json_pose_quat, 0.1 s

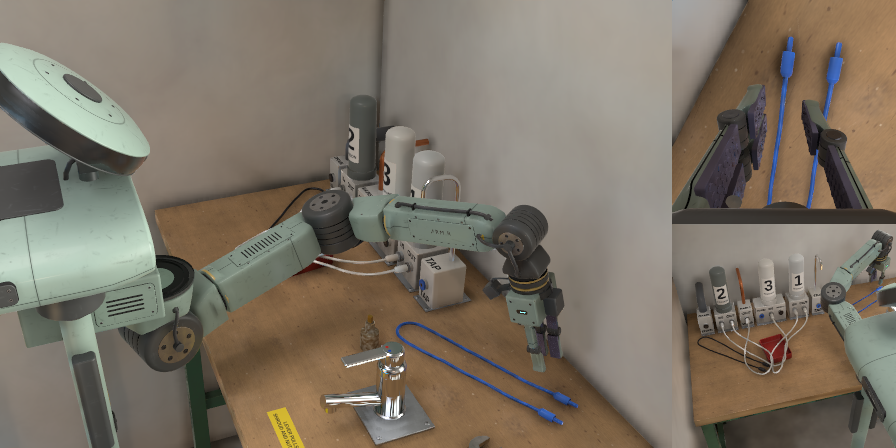R 830 -246 89, 23 -15 -96, -83 -54 -11, 30. Base. Camera 114 -1052 949, 33 80 -51, 93 -38 1
{"arm": {"position": [0.830, -0.246, 0.089], "rotation": [0.012, 0.866, -0.479, 0.140], "gripper": 0.030}, "base": [0.000, 0.000, 0.000]}

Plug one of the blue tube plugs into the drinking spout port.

{"arm": {"position": [0.847, -0.260, 0.079], "rotation": [0.037, 0.851, -0.516, 0.091]}}
